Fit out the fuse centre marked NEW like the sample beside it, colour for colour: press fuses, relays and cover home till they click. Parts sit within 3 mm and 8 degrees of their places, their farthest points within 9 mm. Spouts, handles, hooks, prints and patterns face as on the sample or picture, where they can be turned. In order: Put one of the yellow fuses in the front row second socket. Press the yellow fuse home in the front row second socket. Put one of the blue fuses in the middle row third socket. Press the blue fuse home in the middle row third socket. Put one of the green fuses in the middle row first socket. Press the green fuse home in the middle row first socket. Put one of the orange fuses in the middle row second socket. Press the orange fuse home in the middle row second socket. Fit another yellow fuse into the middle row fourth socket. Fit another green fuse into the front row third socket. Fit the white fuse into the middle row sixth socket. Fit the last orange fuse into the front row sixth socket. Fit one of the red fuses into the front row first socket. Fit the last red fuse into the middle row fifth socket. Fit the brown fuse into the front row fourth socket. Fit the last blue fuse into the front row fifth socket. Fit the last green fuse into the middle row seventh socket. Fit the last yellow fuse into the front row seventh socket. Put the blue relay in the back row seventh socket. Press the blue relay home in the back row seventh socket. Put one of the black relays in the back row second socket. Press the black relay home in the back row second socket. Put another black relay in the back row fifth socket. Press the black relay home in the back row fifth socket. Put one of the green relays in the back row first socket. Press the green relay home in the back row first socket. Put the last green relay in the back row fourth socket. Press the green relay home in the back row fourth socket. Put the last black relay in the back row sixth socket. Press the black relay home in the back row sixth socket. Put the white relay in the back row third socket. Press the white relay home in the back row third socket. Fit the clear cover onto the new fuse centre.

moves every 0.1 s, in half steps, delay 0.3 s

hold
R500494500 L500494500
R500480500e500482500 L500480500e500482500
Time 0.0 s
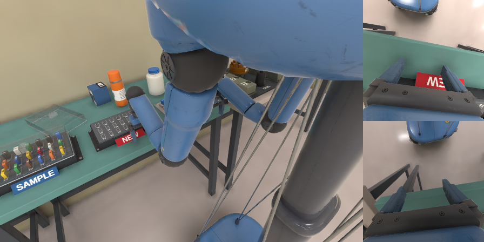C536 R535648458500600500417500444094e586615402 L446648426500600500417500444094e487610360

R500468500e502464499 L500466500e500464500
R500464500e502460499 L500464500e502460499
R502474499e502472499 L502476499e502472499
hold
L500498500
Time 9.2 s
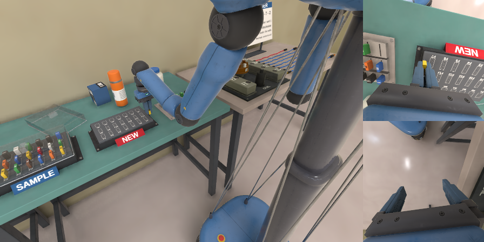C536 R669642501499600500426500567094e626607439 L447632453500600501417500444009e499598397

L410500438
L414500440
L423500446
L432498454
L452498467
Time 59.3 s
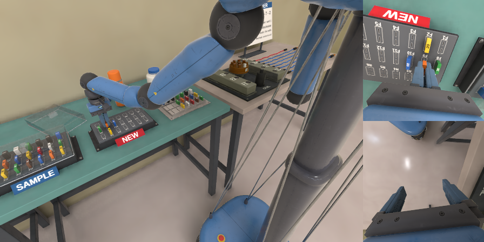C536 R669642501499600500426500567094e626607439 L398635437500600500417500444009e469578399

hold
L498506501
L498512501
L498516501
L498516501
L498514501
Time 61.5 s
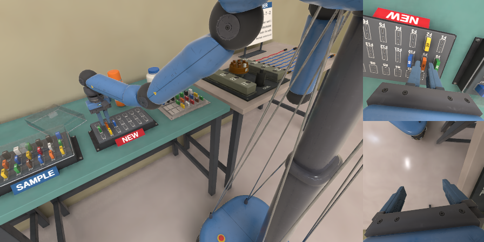C536 R669642502500600500426500567094e626607439 L398632437500600500417500444020e468578399

hold
hold
hold
hold
hold
L502502499
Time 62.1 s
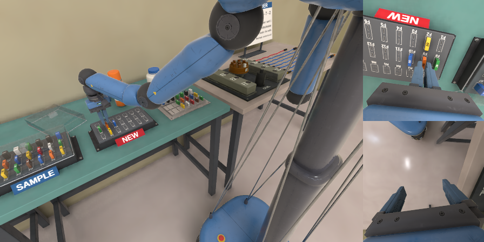C536 R669642502500600500426500567094e626607439 L398631437500600500417500444003e468577399

L502510499
L499520498
L499524498
L500528500
L500534500
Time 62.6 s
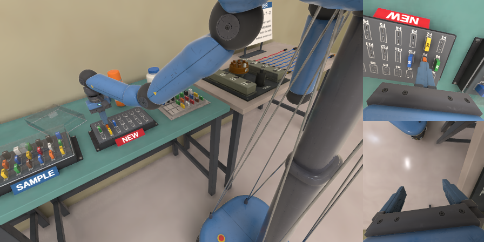C536 R669642502500600500426500567094e626607439 L399633437500600500417500444000e469578399

L498530501
hold
hold
L499512498
L500496500500500497522
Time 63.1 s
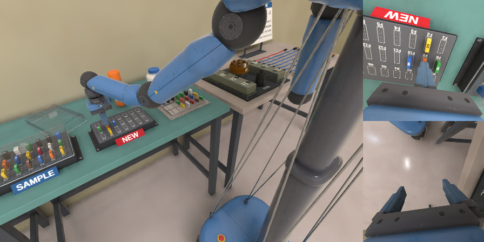C536 R670643501499600500426499567094e626607439 L399634437499600500417500444000e468577399

L501488502
L508480504
L526478510
L543482517
L562490528
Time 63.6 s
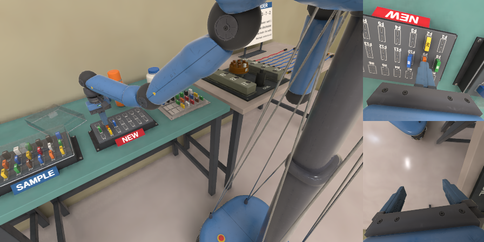C536 R668642502500600500426500567094e626607439 L398633437501600500417501444000e468578399

L576498540
L583502545
L587502547500502500500
L590500544
L591500543500500500500
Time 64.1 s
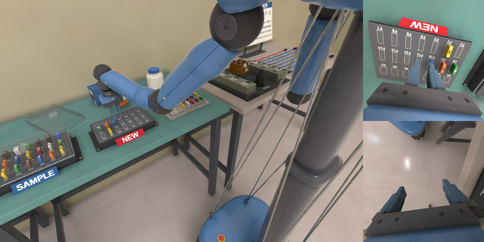C536 R669642501500600500426500567094e626607439 L414630445500600500417500444022e477585400

L590500544
L590500544
L590500544
L589500547
L589500547
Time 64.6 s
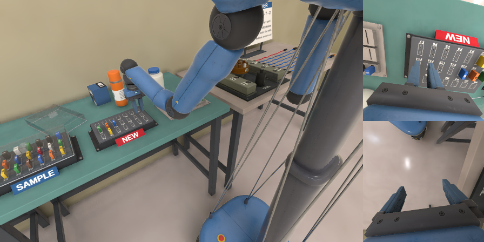C536 R669642502500600500426500567094e626607439 L440630458500600500417500444022e492593402

L590500544
L590500544
L590500544
L588500546
L587500544
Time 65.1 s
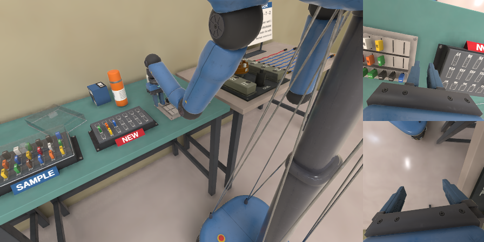C536 R669642502500600500426500567094e626607439 L465630470500600500417500444022e504596405

L576500540
L563502532
L543512520
L524522512
L508524504
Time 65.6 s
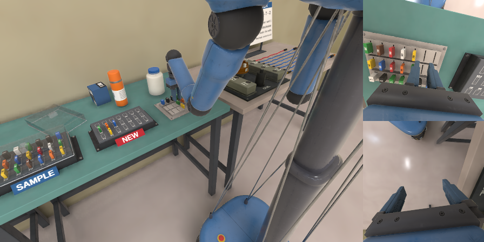C536 R669642502500600500426500567094e626607439 L488630482500600500417500444022e513596410

L502520499
L500510500
L500502500500502500500
hold
hold
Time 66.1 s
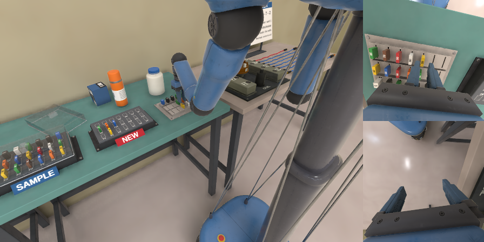C536 R669642502500600500426500567094e626607439 L493635484500600500417500444022e515596410

hold
hold
L500498500
L502498499
hold
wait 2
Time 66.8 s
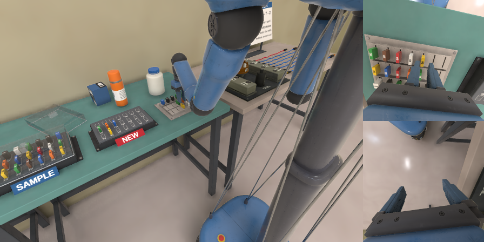C536 R669642502500600500426500567094e626607439 L493635485500600500416500445022e515596410

L500512500500498500500
L500524500
L499534498
L500538500
L500530500
L500518500
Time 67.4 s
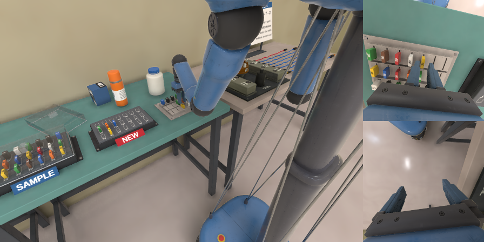C536 R669642502500600500426500567094e626607439 L493638485500600500417500444022e515596410

hold
hold
L500500500502500499478
hold
hold
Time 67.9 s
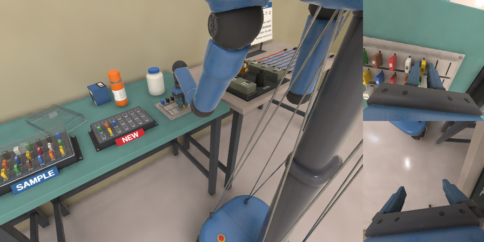C536 R669642502500600500426500567094e626607439 L493645485500600500417500444022e516597409

hold
hold
hold
L499498498
L499492498
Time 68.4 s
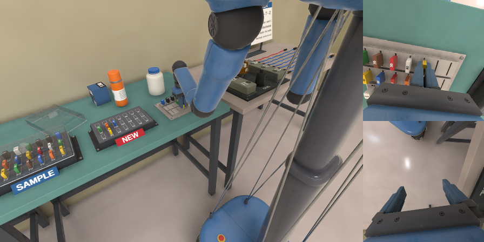C536 R669642502499600500426500567094e626607439 L493645485501600500417501444009e516597409

L499482498
L498464497
L495450496
L485442494
L472440486501500502500
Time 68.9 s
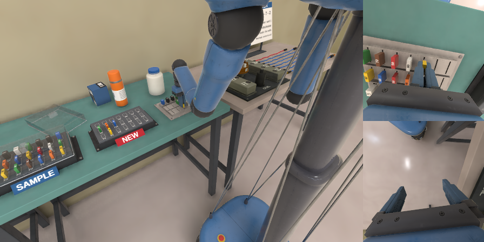C536 R669642502500600500426500567094e626607439 L493641485501600500417501444009e515597409

L451452479505500504500
L432468471509500505500
L418484462508498504500
L411494457
L409498457498500501500
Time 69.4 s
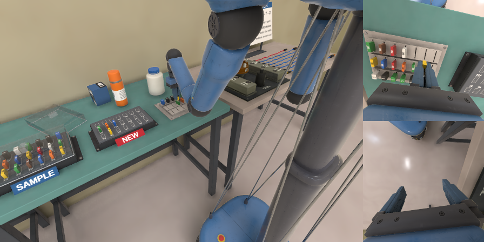C536 R669643502499600500426500567094e626607439 L484628481499600504417501444009e513596409

L409500457
L410500456496500501500
L410500456494500499500
L411500457493500498500
L410500456493500498500
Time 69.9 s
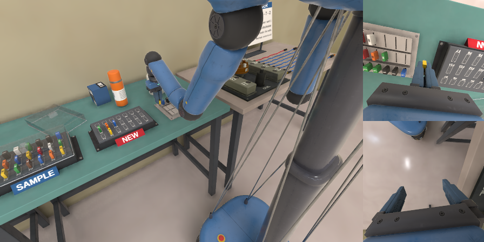C536 R669642502500600500426500567094e626607439 L459626469498600505417501444009e504596404

L410498456496500498500
L411498457499500498500
L413500459
L415500459
L430500465
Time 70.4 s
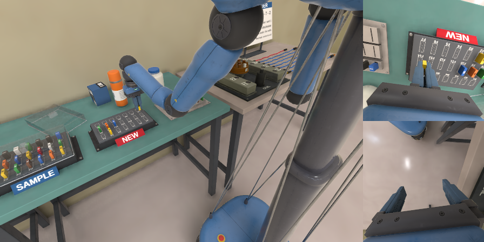C536 R669642502499600500426500567094e626607439 L432626456501600500417501444009e488590403

L448504475
L468516484
L484526492
L496526498
L500518500
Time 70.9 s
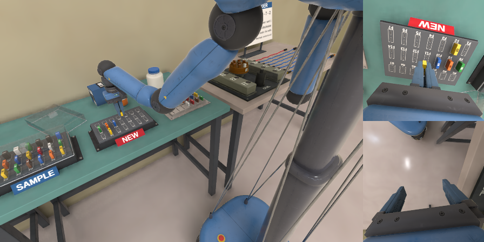C536 R669642502500600500426500567094e626607439 L415627448501600500417501444009e479585402

L500508500
L500502500
hold
hold
hold
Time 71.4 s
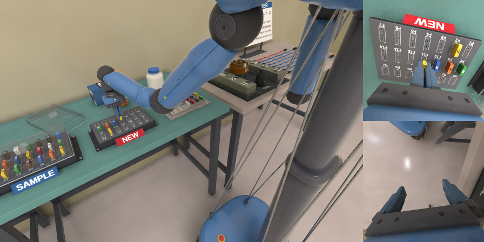C536 R669642502500600500426500567094e626607439 L414633447500600500417500444009e478585401

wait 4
L502506499
L502512499
L500516500
L500520500
L500524500
L500528500
L500528500
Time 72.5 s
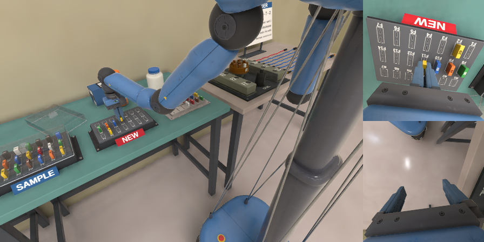C536 R669642502500600500426500567094e626607439 L414635447500600500417500444009e479585401

L500530500
hold
L500524500499500498500
hold
hold
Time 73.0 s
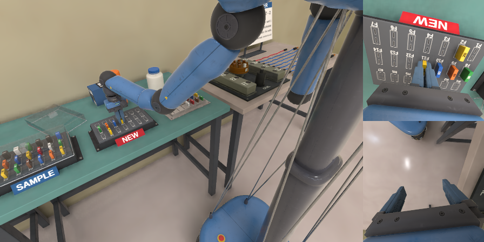C536 R670643501499600500426499567094e626607439 L414638447499600501417500444009e479585401

L500512500
L500502500499500498511
L500500500
hold
hold
hold
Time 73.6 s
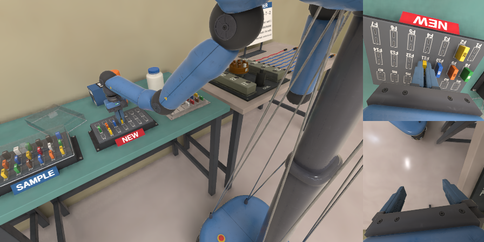C536 R669642502500600500426500567094e626607439 L414638447500600500417500444009e479586401

hold
L500498500
L500490500
L500480500
L503468500500502500503
L508462504500510500500
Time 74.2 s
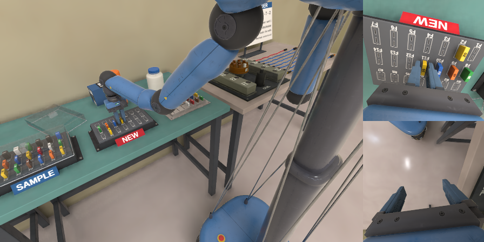C536 R669642502500600500426500567094e626607439 L414638447500600500417500444020e479585401

L522470516500528500500
L538484526500546500500
L559494538499570498500
L575498548499590498500
L583500555500600500500
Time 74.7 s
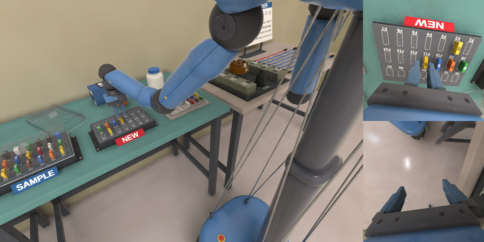C536 R669642502500600500426500567094e626607439 L416630449500600500412500453023e480586402

L585500558500604500500
L586500555500606500500
L586500555500606500500
L584500557500604500500
L584500557500604500500
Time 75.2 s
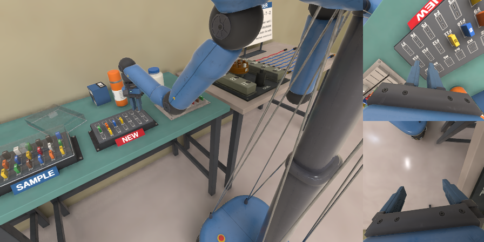C536 R669642502500600500426500567094e626607439 L439630464500600500411500545023e493590407

L584500557499604498500
L586500555499606498500
L584498557502606499500
L583500555502602499500
L576500550500594500500
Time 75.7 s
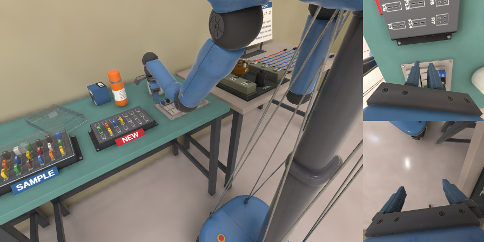C536 R669642502500600500426500567094e626607439 L460630478499600499481501598023e501591412

L566502543500582500500
L546510530502558499500
L526522518502534499500
L510524507500516500500
L503520500
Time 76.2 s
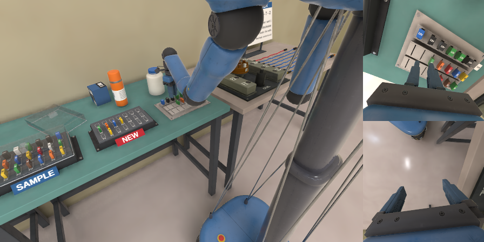C536 R669642502500600500426500567094e626607439 L482630493499600500568501574023e509589419

L500510500
hold
hold
L500512500
L500526500
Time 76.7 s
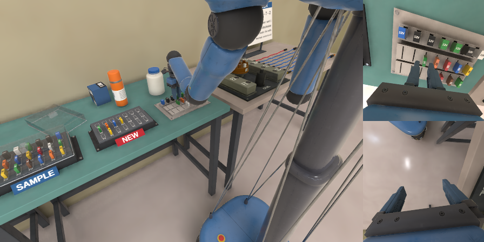C536 R669642502500600500426500567094e626607439 L486635495499600500579501562023e511589420

L500536500
L500538500
L500528500502500499500
L500516500502500499478
hold
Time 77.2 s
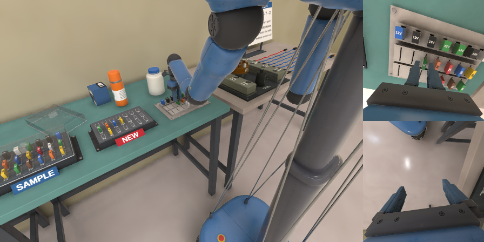C536 R669642502500600500426500567094e626607439 L486640495499600500578501562023e511589419

L500500500
L500500500
hold
hold
hold
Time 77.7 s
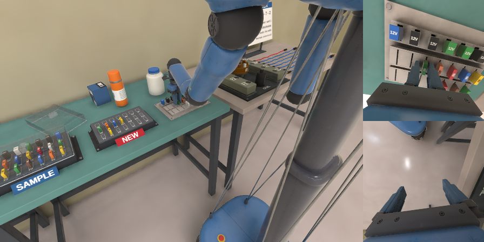C536 R669642502500600500426500567094e626607439 L486645495500600500578500562019e511589419

hold
L498498497
L498490497
L498480497
L496460498
L494444495498494501500
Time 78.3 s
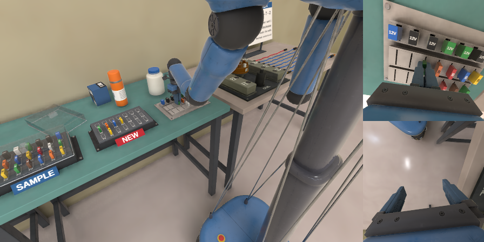C536 R669643502499600500426500567094e626607439 L486645495500600501579499562009e511589419

L483438485500480500500
L471440472500464500500
L451456457499442498500
L436472443499422498500
L426488433500410500500
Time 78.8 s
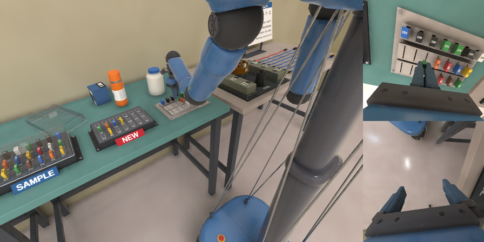C536 R669642502500600500426500567094e626607439 L484633494500600501574500567009e510589419

L421498430501406502500
L419500431504404502500
L421500430504402502500
L421500430503402500500
L421500430503402500500
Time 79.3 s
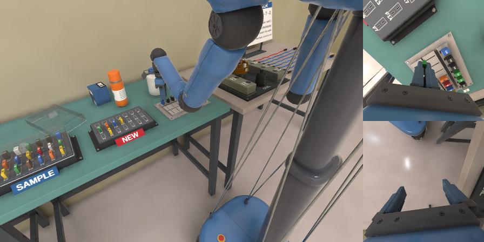C536 R669642502499600500426500567094e626607439 L464626476499600502499498600009e502594408

L421498430502402499500
L419500428500402497500
L419500428500402497500
L421500430499402496500
L422498431498404497500
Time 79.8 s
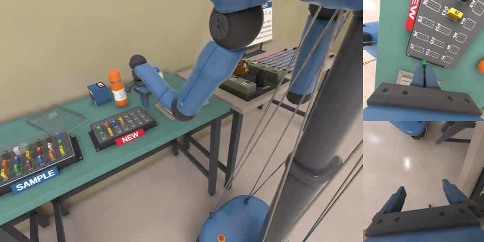C536 R669642502499600500426500567094e626607439 L444626458497600503424496564009e496595401

L425498432496406495500
L436500440498420497500
L448504452500436500500
L467516470500458503500
L483526485498478501500
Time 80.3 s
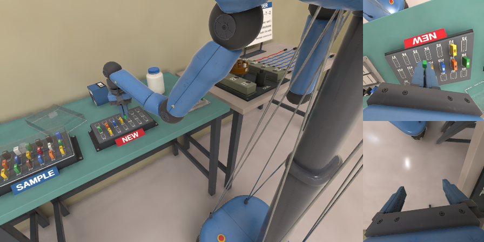C536 R669642502499600500426500567094e626607439 L422626439500600500403500476009e485592396

L496526495
L500520500500498500500
L500512500
hold
hold
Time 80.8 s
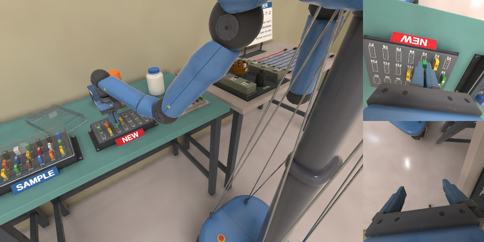C536 R669642501500600500426500567094e626607439 L414631431500600500417500444009e481590393

hold
L500504503
L500510503
L498516501
L500522500
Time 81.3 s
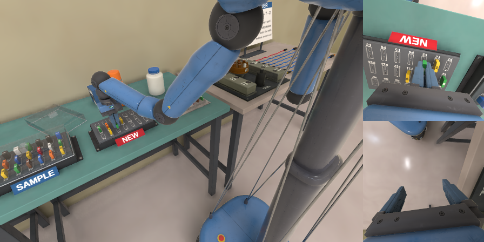C536 R669642502500600500426500567094e626607439 L413633431500600500417500444009e482591393

L500524500
L500534500
L498530501
L498528501
hold
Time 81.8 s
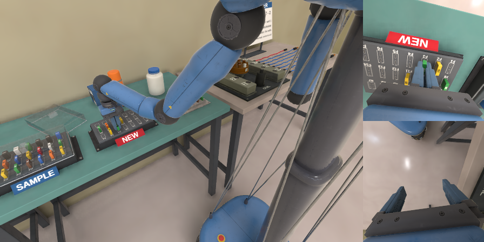C536 R670643501499600500426499567094e626607439 L413638431500600500417500444009e482591393

hold
hold
L498512501
L498502501500500500511
L498500501
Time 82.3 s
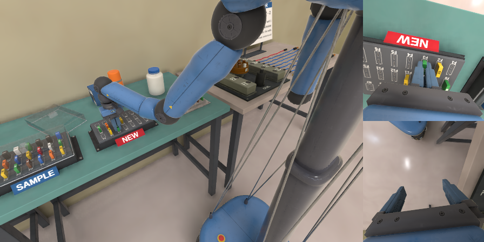C536 R670643501499600500426499567094e626607439 L413638431499600500417499444009e482591393

hold
L498500501500500500500
hold
hold
L500498500
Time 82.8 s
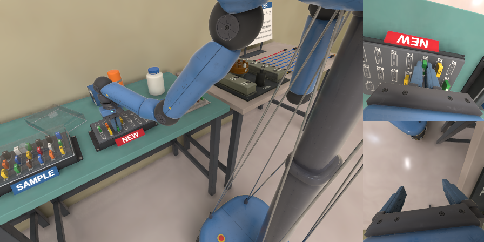C536 R669642502500600500426500567094e626607439 L413638431500600500417500444019e482591392

L500492500
L502482499
L503470500500500500503
L505462504
L517468512
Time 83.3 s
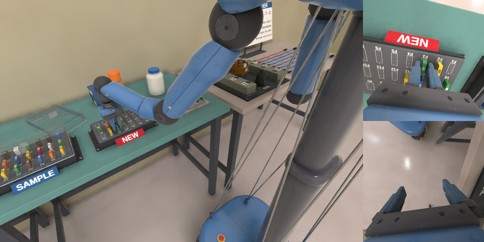C536 R669642502500600500426500567094e626607439 L413637432500600500417500444020e482591392

L534480522
L555492536
L568498546
L577500551
L584500554
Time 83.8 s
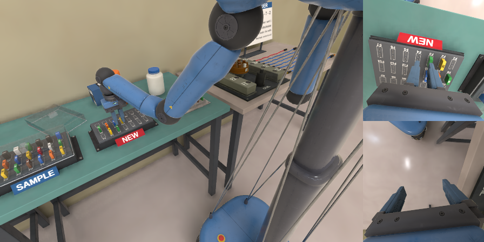C536 R669642502500600500426500567094e626607439 L419630435500600500417500444023e484592394

L584500557503500500500
L583500555
L583500555503500500500
L584500557504500502500
L584500557
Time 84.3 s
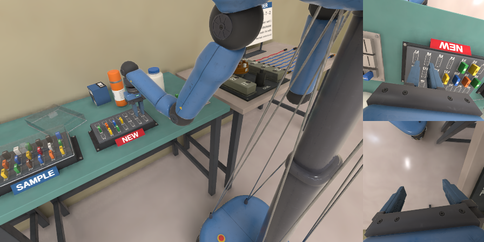C536 R669642502500600500426500567094e626607439 L441630450499600501417499444023e495596397

L584500557
L583500555
L583500555
L583500555500500497500
L583498555499500496500
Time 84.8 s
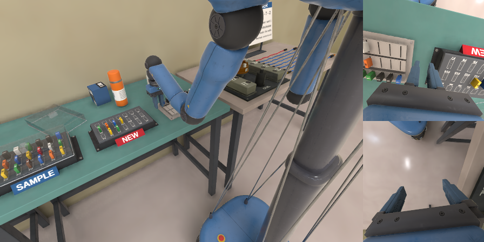C536 R669642502500600500426500567094e626607439 L465630466498600502417499444023e506598400

L584498554498500497500
L583500552496500498500
L571502546
L558502539
L540512525
